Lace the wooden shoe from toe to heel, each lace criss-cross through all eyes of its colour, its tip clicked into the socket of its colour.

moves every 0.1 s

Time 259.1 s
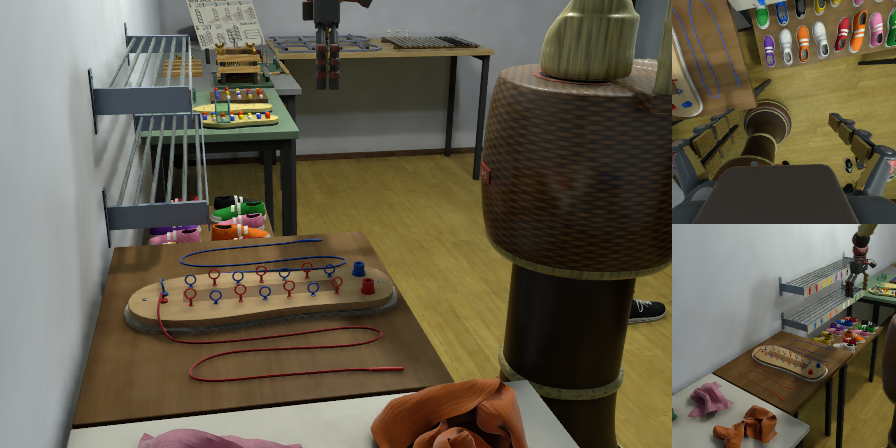C522 R494569617499600500495500600132e562423593

R501498499500500500460
R500498495500500500460
R499498488500499500460
R497498477500498500500
R495498467500497500460
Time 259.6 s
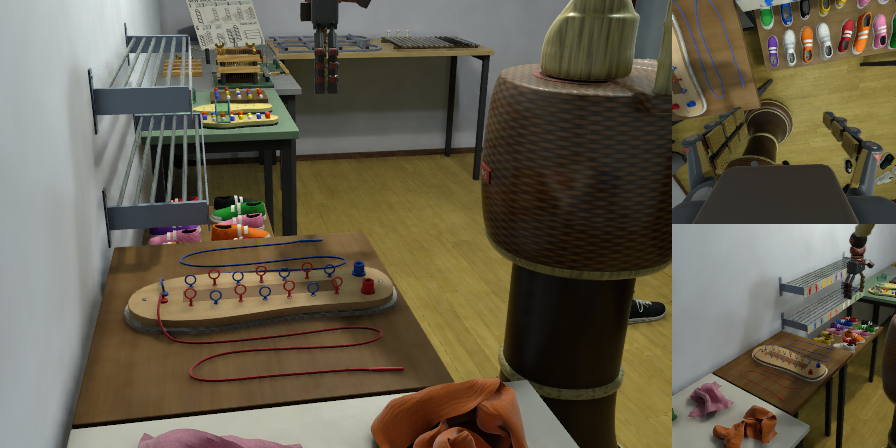C522 R493569611500600500493500600115e561422591

R493497459500497500460
R493497456500497500460
R493497456500497501460
R493497457499496501460
R493497458499496500460
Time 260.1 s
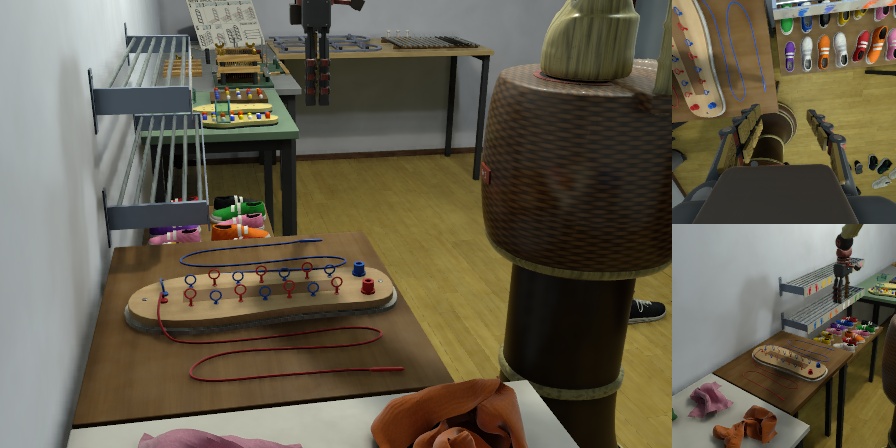C522 R489568590499600501487499599069e560422581

R493497458499497500460
R493497460499497500460
R494497463499497500460
R496497471499497500468
R497498479
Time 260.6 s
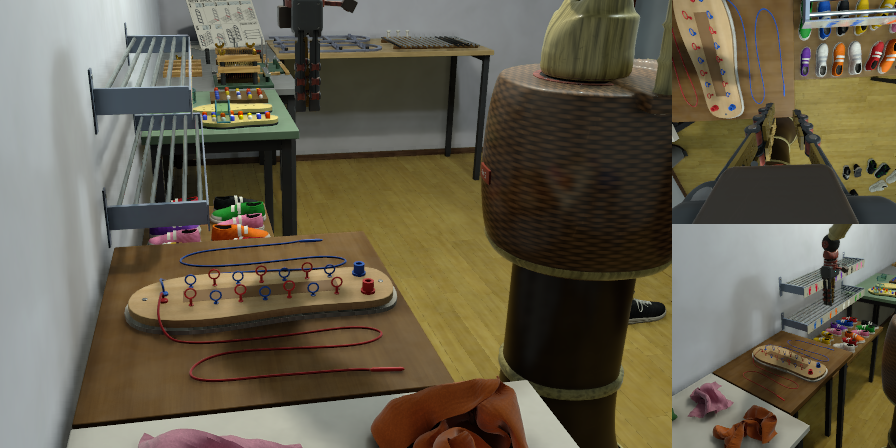C522 R485567572500600501482499598024e558422573

R499498489
hold
hold
hold
hold
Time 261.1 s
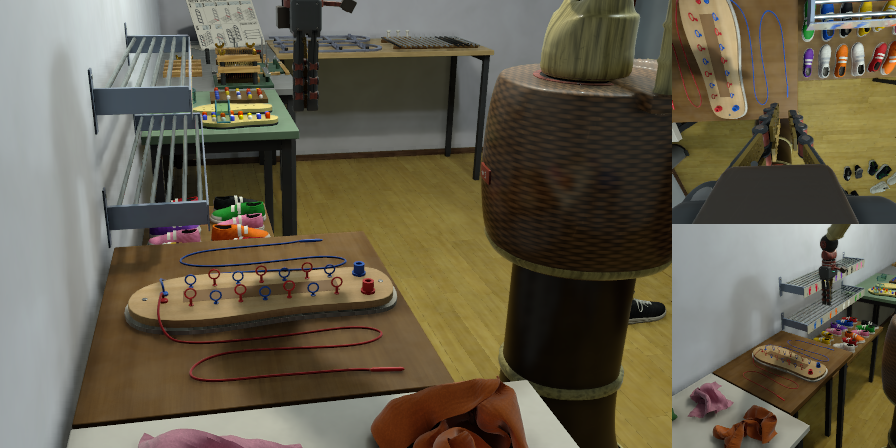C522 R485567569500600500482500598015e558423572

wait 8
R501498501
R502497502
hold
hold
hold
hold
R501500501
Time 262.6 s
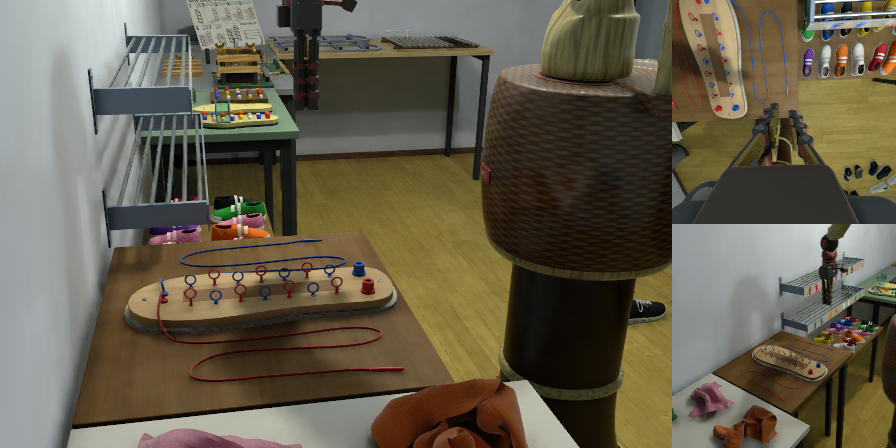C522 R485567570500600500482500598015e558422572

R501504501e496508499
R501510501e497514499
R501517501e497521499
R501522501e496525499
R501527501e494528499
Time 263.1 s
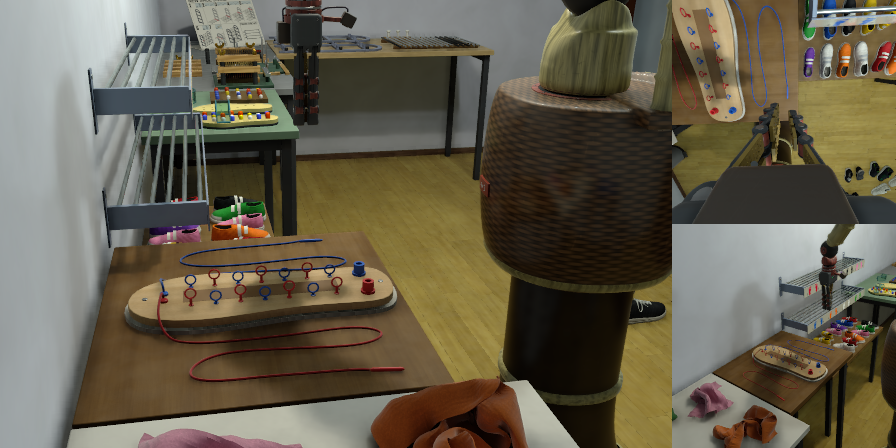C522 R485575570500600500482500598015e558429572

R501527501e494528499
R501523500e496526499
R501520500e497524499
R501520501e497524499
R501521501e496525500
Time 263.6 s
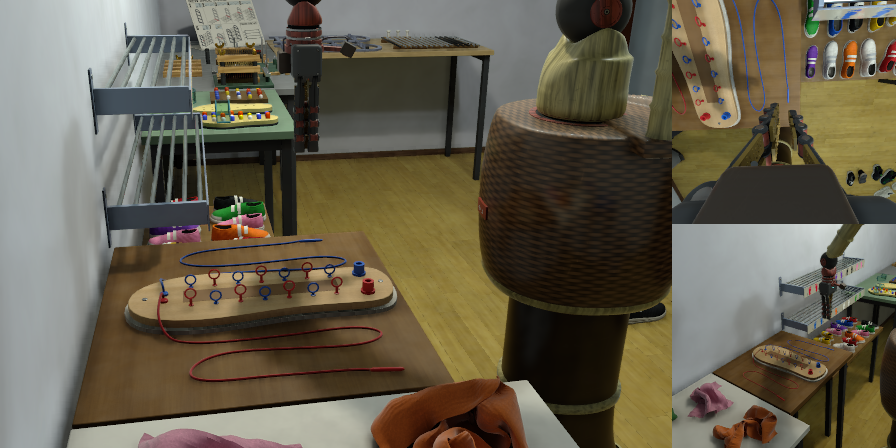C522 R485588570500600500482500598015e557441572

R501521501e496525500
R501519501e497523499
R501519501e497523499
R501519501e497523499
R501519501e497523499
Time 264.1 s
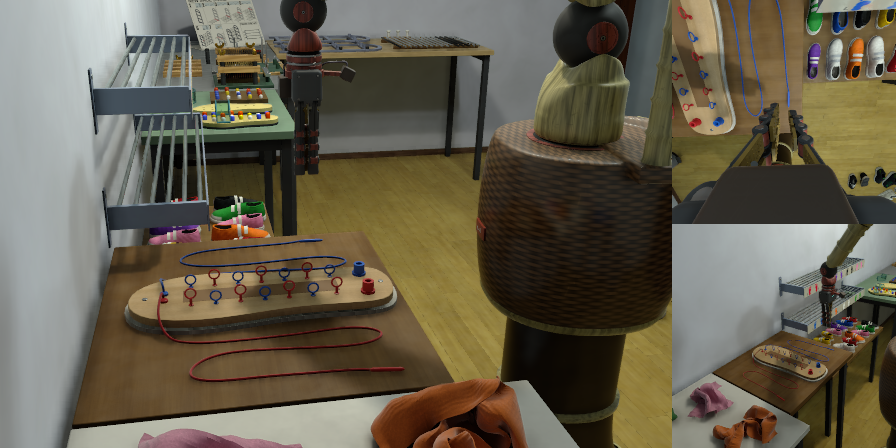C522 R485599570500600500482500598015e557452572

R501519501e497523499
R501519501e497523499
R501520501e496523499
R501517501e497522499
R501513501e500519500
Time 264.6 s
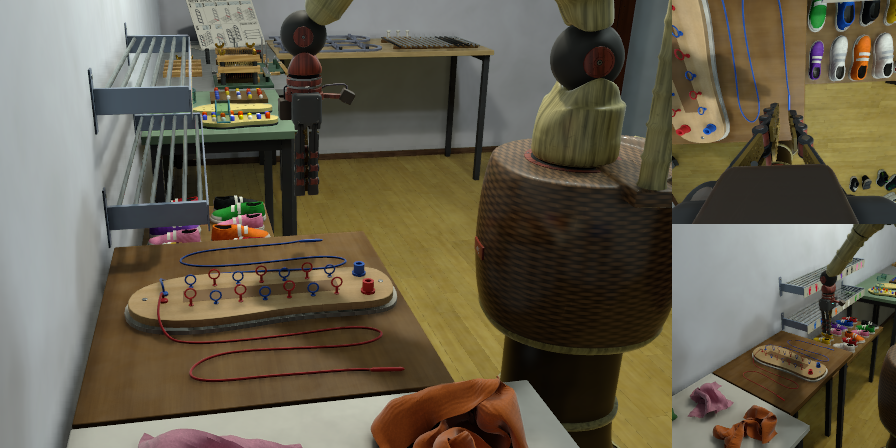C522 R485609570500600500482500598015e557463572

R501506501e500514500
Re499507499
hold
hold
hold
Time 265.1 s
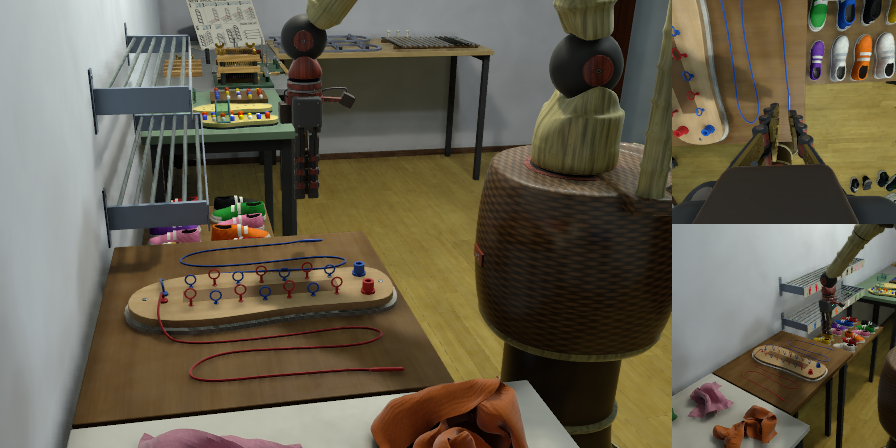C522 R485610570500600500482500598015e559465572

hold
R498505502
R495513503500501500500
R491525505500502500500
R488533506500502500500
